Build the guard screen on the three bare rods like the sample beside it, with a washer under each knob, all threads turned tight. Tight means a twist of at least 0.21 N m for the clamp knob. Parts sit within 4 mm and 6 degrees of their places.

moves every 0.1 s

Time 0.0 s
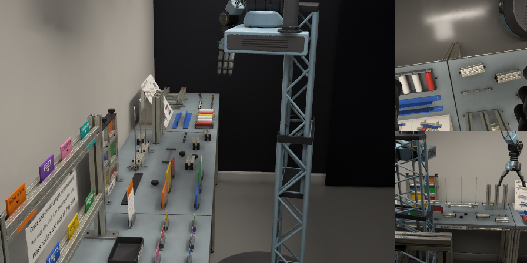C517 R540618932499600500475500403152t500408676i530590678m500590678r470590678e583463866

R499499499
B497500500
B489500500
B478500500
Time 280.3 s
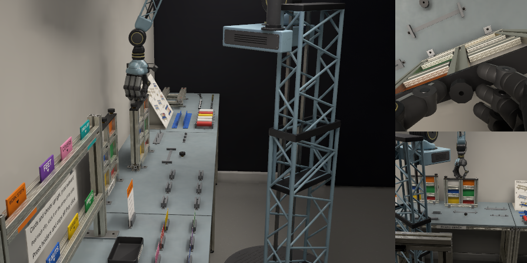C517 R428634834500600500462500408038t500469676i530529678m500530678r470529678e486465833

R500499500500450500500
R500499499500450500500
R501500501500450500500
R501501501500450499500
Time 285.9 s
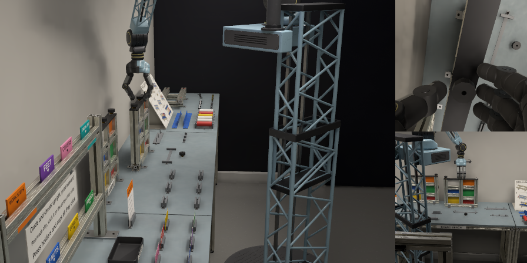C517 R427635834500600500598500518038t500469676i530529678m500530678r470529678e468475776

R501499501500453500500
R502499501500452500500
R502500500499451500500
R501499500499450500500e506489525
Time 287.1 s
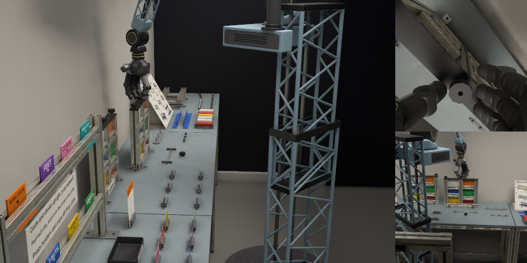C517 R428634834500600501425499567038t500469676i530529678m500530678r470529678e476463807

R500500499499450500500
R500500500499450500500
R501500501500450500500
R501500500500450500500
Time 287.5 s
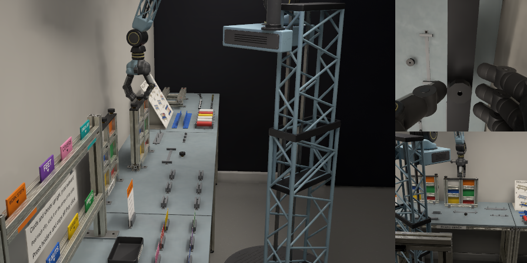C517 R428634834500600500400500497038t500469676i530529678m500530678r470529678e480463817

R500500500500450500500
R500500501500450500500
R501499500499450499500
R501499499499450499500e509503521
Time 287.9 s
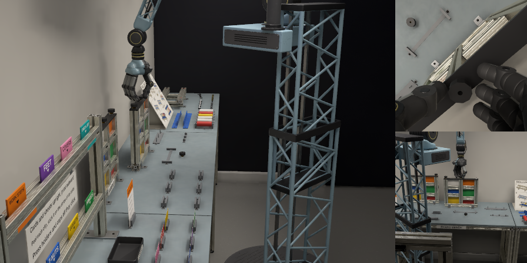C517 R428634834500600500429500430038t500469676i530529678m500530678r470529678e483464827

R500500500500450500500
R500500500500450500500
R500500500500450500500
R500500501499450500500
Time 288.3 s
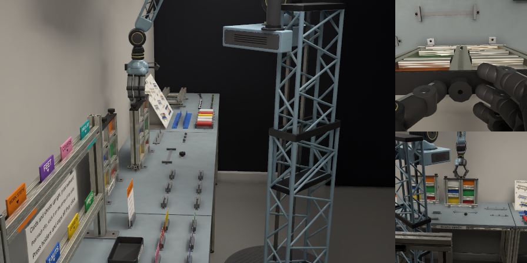C517 R428634833500600500496500400038t500469676i530529678m500530678r470529678e487466836

R501500501499449500500
R501500500500449500500
R501500500500450500500
R499499500500454500500t500502500i500497500m500497500r500498500
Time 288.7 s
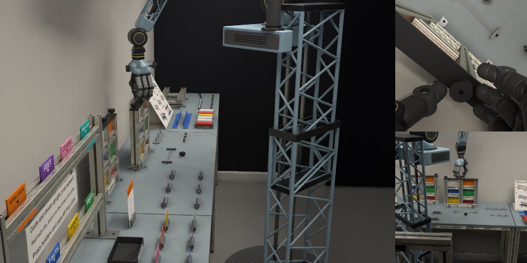C517 R428634834500600501565500424038t500469676i530529678m500530678r470529678e492469846

R499500501499466500500t500505500i500494500m500494500r500494500
R499500501499479500500t500509500i500491500m500491500r500491500
R499500501500490500500t500510500i500495500m500495500r500495500
Rt500504500i500495500m500499499r500495500
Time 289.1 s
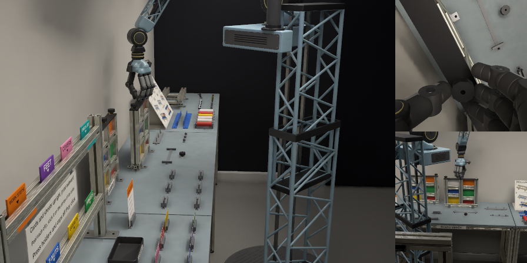C517 R427634834500600500584500446027t500476676i530521678m500526679r470522678e495472852

Rt500500499i500499500m500496499r500499500
Rt500503498i500498499m500493498r500498499
R500500501500507500500t500507498i500497499m500491498r500497499
R500500501500525500500t500508498i500497499r500497499
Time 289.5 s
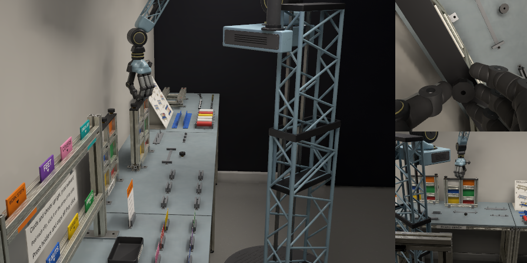C517 R427634834500600500579500438026t500477675i530519677m500526679r470519677e494472851

R500500501500542500500t500508498i500497499m500491498r500497499
R501500500500550500500i500497499m500490497r500497499
R501500500501551500500m500489497
R501500500501550500500
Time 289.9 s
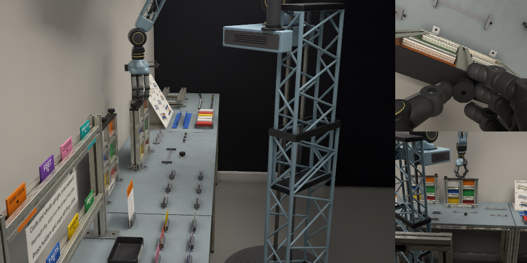C517 R428634834500600500518500402025t500478675i530516677m500526679r470516676e490468843

R501500499500550501500t500507498
R501500499500550501500
R501500499500550500500
R501500499500550499500
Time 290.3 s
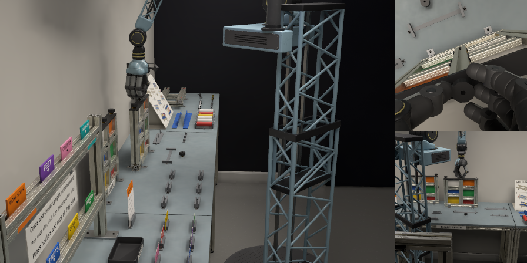C517 R428634834500600500446500416025t500477675i530515676m500526679r470516676e486465833

R500500499501550500500
R500500498501550500500
R500500498500550500500
R500500498500550500500
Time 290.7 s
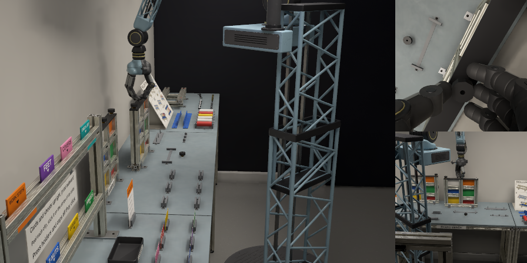C517 R428634834500600500403500475025t500477676i530515676m500525679r470516676e482463823

R500500498500550500500t500509497m500491498
R500500498500550500500
R499500498500550500500
R499500498500550500500
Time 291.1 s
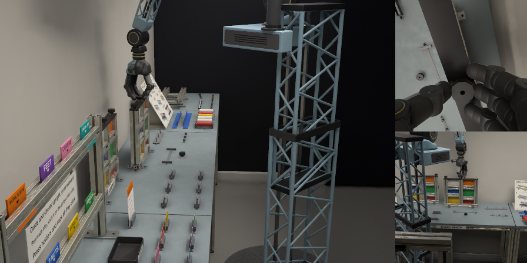C517 R429634834500600500412500547025t500477676i530515676m500525679r470516676e479463814

R499500498500550500500e490503471
R498501498500550500500
R498501498500550499500
R498500499500550499500
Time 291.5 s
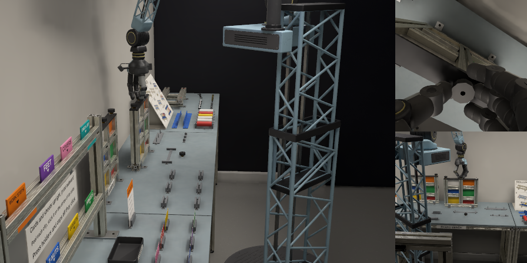C517 R428634834500600500468500595025t500477676i530515676m500525679r470516676e475464802

R498500499501550500500
R498501499501550500500
R499500499500550500500
R499501500500550500500
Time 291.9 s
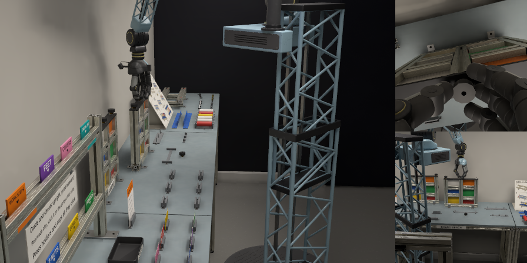C517 R428634834500600500541500591025t500478675i530515676m500526679r470516676e472467791

R499501500500550500500i500499500m500488497r500499500
R500500500500550499500
R500501500500550499500
R500501500500549500500
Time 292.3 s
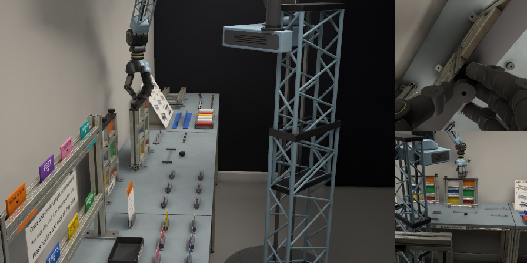C517 R427634834500600500592500539025t500479675i530515676m500527679r470515676e469472781

R500500500500546500500t500505498m500491498
R500501500500537500500t500501499m500497499
R500501500500526500500t500499500i500501500m500501500r500501500
R501501499500513500500
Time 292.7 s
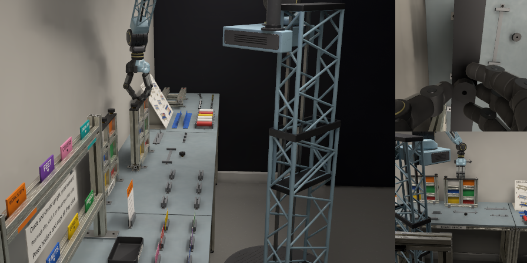C517 R427634835500600500600500491027t500478675i530515676m500529680r470515676e468475774

Rt500499500i500502500r500502500
R501500500t500498500i500502500m500501500r500502500
Rt500496500i500504500m500503500r500504500e499502497
Rt500492500i500510501m500506499r500510501
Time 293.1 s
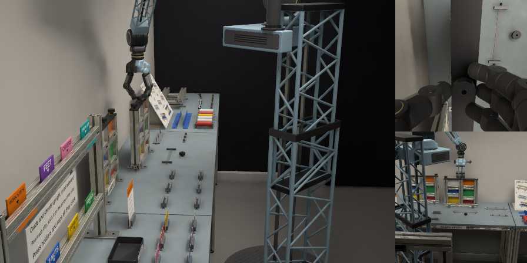C517 R427634834500600500600500490032t500475675i530518676m500530680r470518676e468476773

Ri500511501m500503498r500511501
Ri500509501m500500499
R501500501500496500500m500498500r500505501
R501500500500479500500m500497500
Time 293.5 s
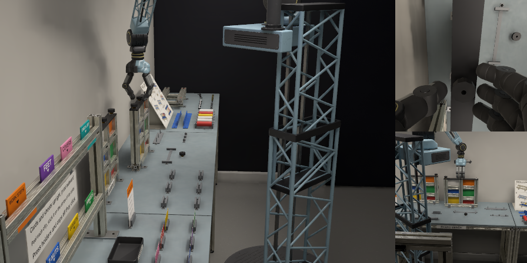C517 R428634834500600500600500496039t500469675i530528678m500531679r470528678e468476773

R501500500500463500500
R501499501500454500500
R501499501499452500500
R501499500499451500500
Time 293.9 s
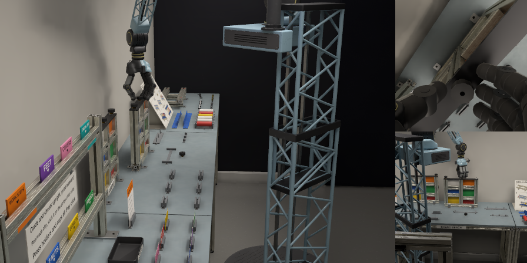C517 R428634835500600500580500560037t500469675i530528678m500530678r470529678e469471782

R501499500500450500500
R501499500500450501500
R501500500499450500500
R500500500499450500500
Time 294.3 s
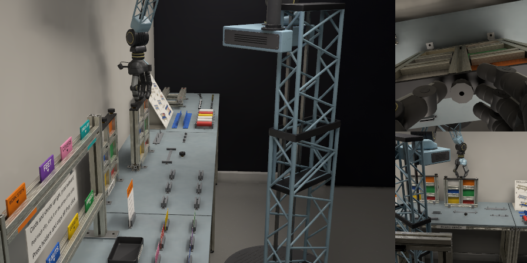C517 R428634834500600500518500598037t500469675i530529678m500530678r470529678e472467793

R500500500500450500500e506495522
R500499500500450500500
R500499499499450500500
R500499500499450500500
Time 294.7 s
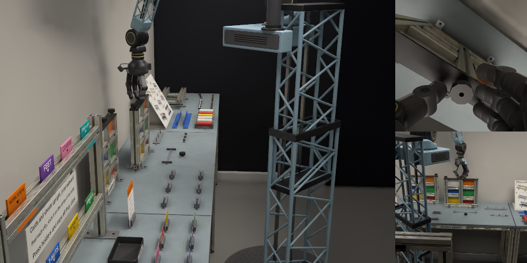C517 R428634834500600500446500584037t500469675i530529678m500530678r470529678e475464803

R501500501499450500500
R501500500500449500500
R500500500500449500500
R500500500499450500500
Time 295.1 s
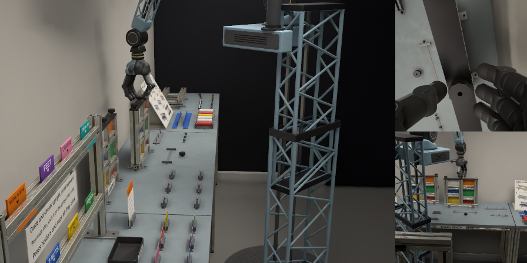C517 R428634834500600500403500523037t500469675i530529678m500530678r470529678e478463813

R501500501499450500500
R501500501500450500500
R500500500500450500500
R500500499500450500500
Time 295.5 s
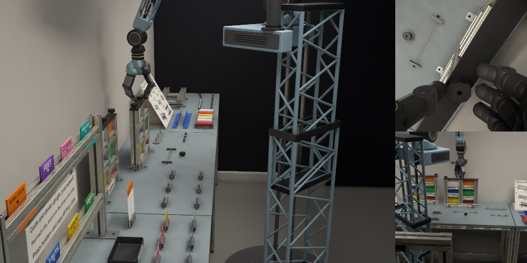C517 R428634834500600501413500451037t500469675i530529678m500530678r470529678e482463823

R501500500499450500500
R501500501499450500500
R501499501500450500500
R500499500500450500500
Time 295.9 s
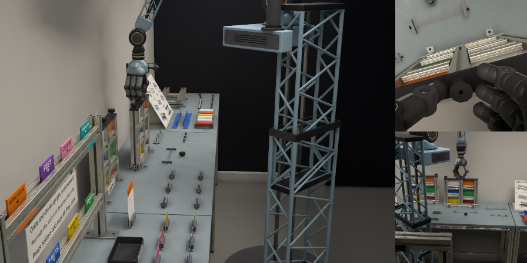C517 R428634834500600500471500404037t500469675i530529678m500530678r470529678e486465833

R500500499500450500500e509506521
R500500500500450500500
R501500500500450499500
R501500500500450499500
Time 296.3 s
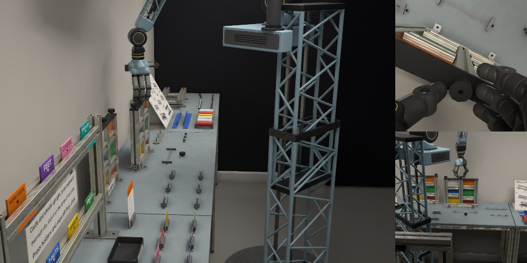C517 R428634833500600501544500410037t500469675i530529678m500530678r470529678e490468843

R500500501499451500500m500498500r500499500
R499500501499460500500t500503501i500497501m500495500r500495500
R499500501500473500500t500507501i500493501m500492500r500492500
R498500500500486500500t500510500i500490500m500494500r500490500
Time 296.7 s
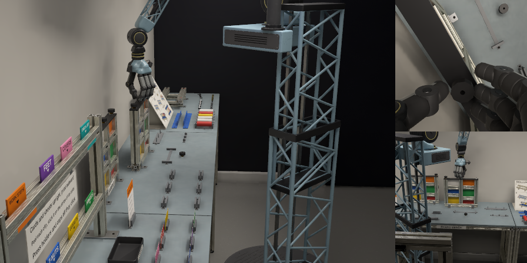C517 R428634834500600500583500444030t500473676i530524679m500526679r470524678e494472851

Rt500505500i500494500m500499500r500495500
Rt500501500i500498500m500497499r500499500
R500500501t500503498i500500499m500494498r500500499
R500500500500502500500t500506498i500498499m500492498r500498499
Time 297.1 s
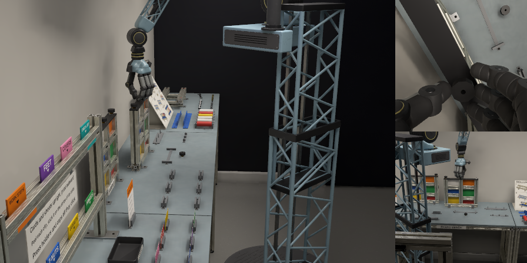C517 R427634834500600500583500445028t500476676i530520678m500527679r470520678e494472852

R500500501500517500500t500509497i500496499m500491498r500496499
R501500501500537501500i500497499r500497499
R501500501500548501500t500508497i500497499m500490497r500497499
R501499500500550500500m500489497
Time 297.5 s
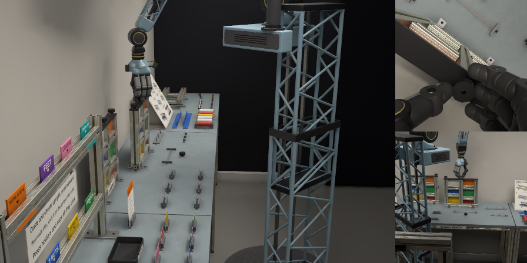C517 R428634834500600500543500410026t500477675i530517677m500526679r470517677e492469846

R501500500500550500500
R501500500501550500500
R501499499501550500500
R501500499500550500500
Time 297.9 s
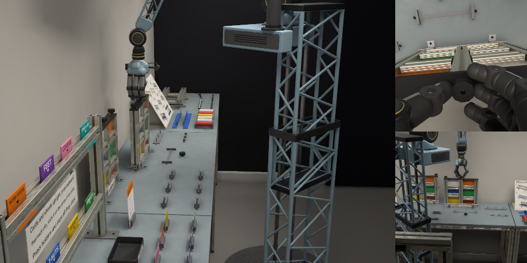C517 R428634834500600500470500405025t500477675i530516677m500525679r470516676e487466836

R501500499500550500500
R501499499500550500500
R501499498501550500500
R501500498501550500500
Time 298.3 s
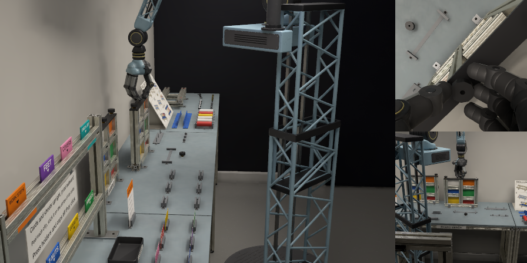C517 R428634834500600500413500450025t500476675i530516677m500525679r470516676e483463827

R500500498500550500500e489498472
R500500498500551500500
R500500498500551500500
R500500498500550500500
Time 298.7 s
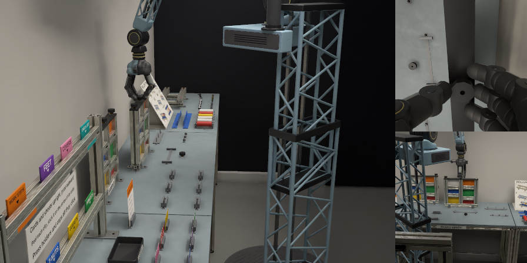C517 R429634834499600500403499524025t500476675i530516677m500525679r470516676e479463816

R499500498500550499500
R499500498500550499500
R499500498500550500500
R499500498500550500500
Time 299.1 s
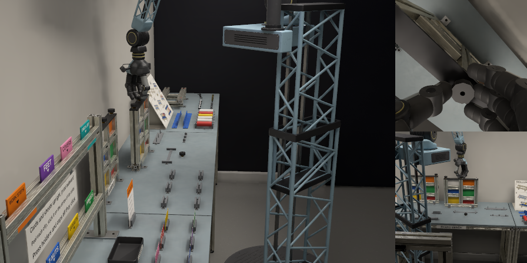C517 R428634834500600500445500584025t500477675i530516677m500525679r470516676e476464806

R499500499500550500500
R499500499500550499500
R499500499500550499500
R499500499501550500500
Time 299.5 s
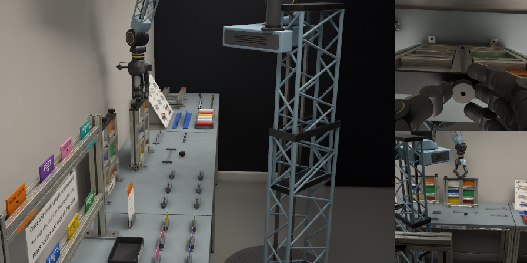C517 R428634834500600500517500599025t500478675i530516677m500526679r470516676e473466796

R499500499501550500500
R499500500500550500500
R499500500500550500500
R500500500500550500500t500506498
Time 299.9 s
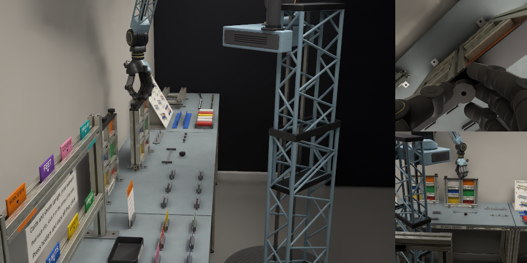C517 R427634834500600500579500561025t500478675i530516677m500527679r470516676e470470785

R500500500500549499500e493515473
R500500500500548499500
R500500500500540500500t500503499m500495499
R500500499500530500500t500499500m500501500
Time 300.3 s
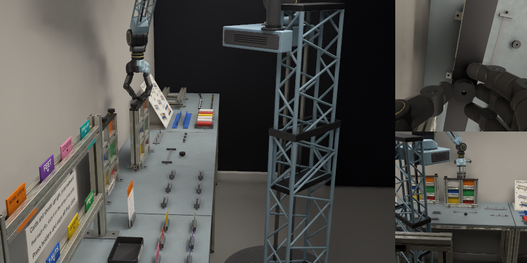C517 R427634835500600500600500501026t500478675i530516677m500527679r470516676e468475775

R500500499500518500500i500501500r500501500
R500501499500507500500t500499500
Rt500499500i500502500m500500499r500502500
R501500501t500497500i500503500m500501500r500503500
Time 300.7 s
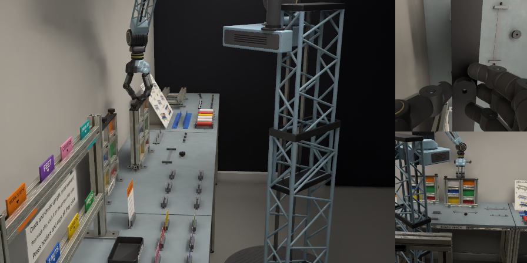C517 R427634834500600500600500490029t500477675i530517677m500529679r470517676e468476773

Rt500494500i500508500m500505499r500508500
Rt500493500i500510501r500510501
Ri500509501m500502499r500509501
Rt500496501m500499500r500506501
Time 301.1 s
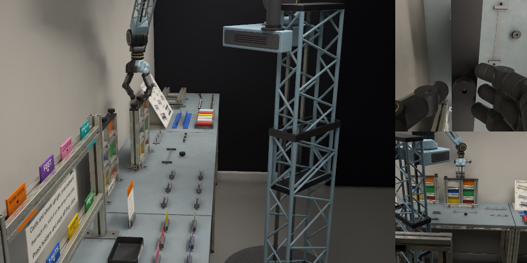C517 R427634834500600500600500490039t500470675i530527677m500533678r470527677e468476773

R501500501500494500500i500503501m500497500r500503501
R501500500500477500500m500497500
R501500500500462500500e503491515
R501499500500454500500
